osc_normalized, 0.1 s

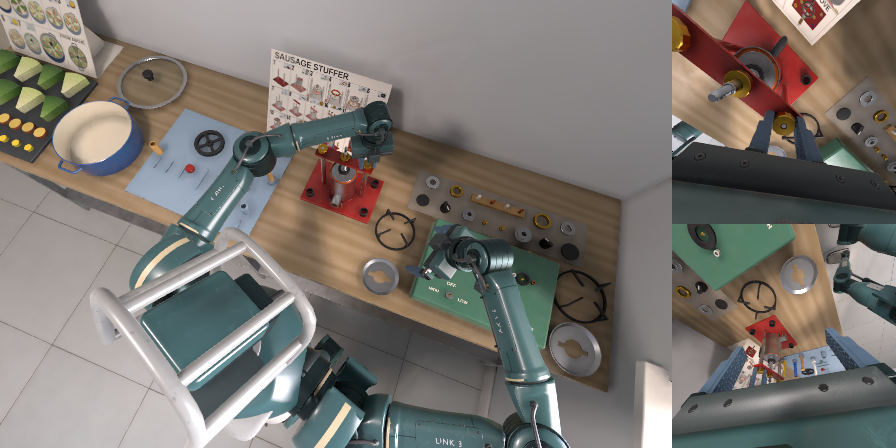R 441 -185 326, 10 41 -91, -100 2 -10, 110. L 601 87 233, 0 1 -100, 71 -71 0, 29. Base. Camera 125 -139 1081, 29 20 -93, 61 -80 2

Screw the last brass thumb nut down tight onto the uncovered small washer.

[0.000, 0.000, 0.000, 0.000, 0.000, 0.000, -1.00, 0.001, 0.005, 0.000, 0.008, -0.001, -0.349, 1.00, 0.000, 0.000, 0.000]
